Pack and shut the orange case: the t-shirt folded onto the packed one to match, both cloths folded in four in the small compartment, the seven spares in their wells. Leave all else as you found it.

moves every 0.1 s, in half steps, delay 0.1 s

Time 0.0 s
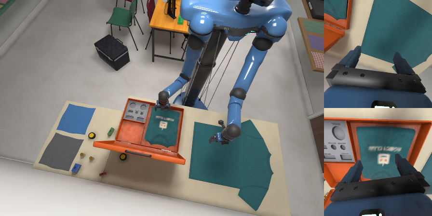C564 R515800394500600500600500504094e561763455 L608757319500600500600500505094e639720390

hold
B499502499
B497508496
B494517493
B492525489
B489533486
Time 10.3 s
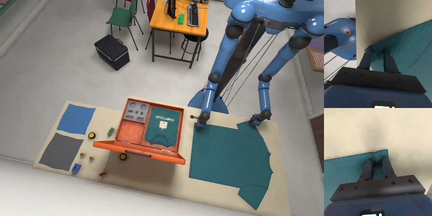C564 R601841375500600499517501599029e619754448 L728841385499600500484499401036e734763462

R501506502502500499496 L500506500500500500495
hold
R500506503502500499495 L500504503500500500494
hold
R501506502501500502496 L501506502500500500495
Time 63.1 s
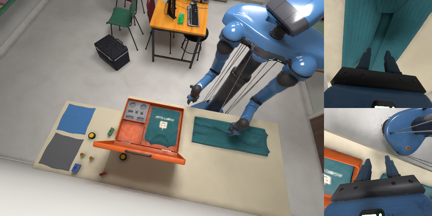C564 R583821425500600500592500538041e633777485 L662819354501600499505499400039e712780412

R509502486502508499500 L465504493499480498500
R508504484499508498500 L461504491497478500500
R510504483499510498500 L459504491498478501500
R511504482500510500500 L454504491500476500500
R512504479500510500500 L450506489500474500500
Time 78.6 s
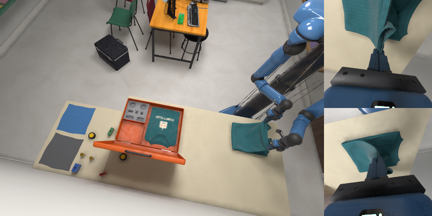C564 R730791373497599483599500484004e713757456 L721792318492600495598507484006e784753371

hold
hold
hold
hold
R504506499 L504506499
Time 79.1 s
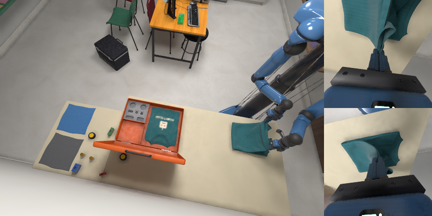C564 R730791373497599483599500485004e713757456 L721792317492600495598507484006e784753371

R509512499502500499500 L509512499
R512514499500500497500 L512516499503500500500
R512516499500500497500 L512516499
R513520501500500497500 L512518499
R514522499502500496500 L513522498502500499500
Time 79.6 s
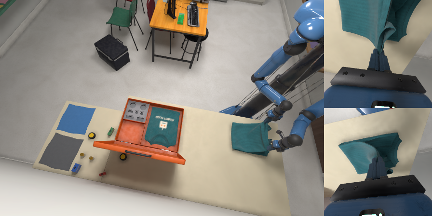C564 R732795372499599484599498485004e713757456 L723796317492600496598507484006e786754372

R516524498502500496500 L516526498
R518528497502500496500 L519528499503500500500
R520532498502500496500 L519532499503500500500
R520534498502500496500 L520536498503500500500
R522538499501500494500 L522538496503500500500
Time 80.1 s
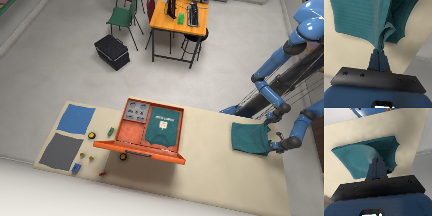C564 R737802372502599486599495484004e713757456 L727803317492600498598507484006e788755373

R523540498503500493500 L523540498503500498500
R522542499504500495500 L523542498
R520542498504498495500 L522542496
R520542498504498495500 L522542496501500502500
R520540498505500496500 L520540498
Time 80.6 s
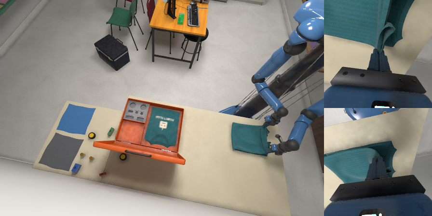C564 R743815371508599490598491485004e714757453 L734815316493600501599507484006e792756375

R519538499505500496500 L520538498
R517538500505500496500 L518538497
R514536499505500496500 L516534498
R514532499505500496500 L516530498
R512528499502500496500 L513528498
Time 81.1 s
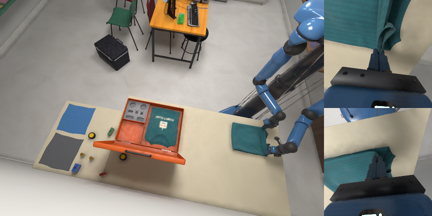C564 R748826371511599495598489484004e716757448 L739826315493600501598507484006e793756376

R509524499502500496500 L510524497
R509520499503500498500 L509520499
R507518500 L509518499
R507518500502500499500 L507518500
R506514501 L506514498
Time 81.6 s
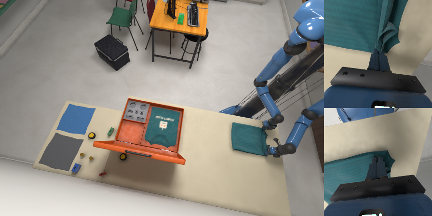C564 R751832370513599497598487484004e717757445 L742832315493600501598507484006e794756376

R503508500502500499500 L504508499
hold
hold
hold
hold
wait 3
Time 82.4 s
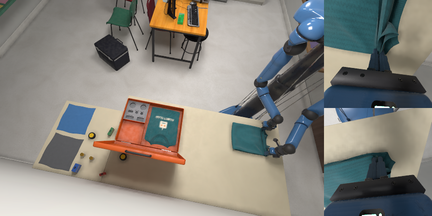C564 R751834370513599498598487484004e717757445 L743834314493600501598507484006e794756376

hold
R500500500500500500518 L500500500500500500518
hold
hold
hold
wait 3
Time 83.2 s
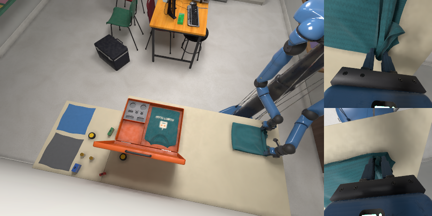C564 R751834370513599498598487484022e717757445 L743834314493600501598507484024e794756376

hold
hold
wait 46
R507500500 L507500500
R516502498 L515502497
R519502496 L519502496
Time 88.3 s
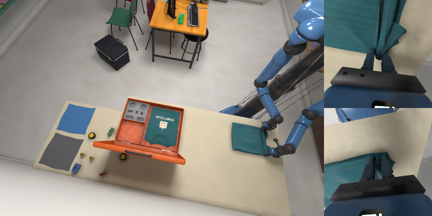C564 R752834370513599498598486484022e717757444 L744834314493600501598507484024e794756376

R520502498 L520502498
R520502498 L520504498
R518500497 L519502499
R510490497 L512490499
R503478500500500500504 L504476499500500500504
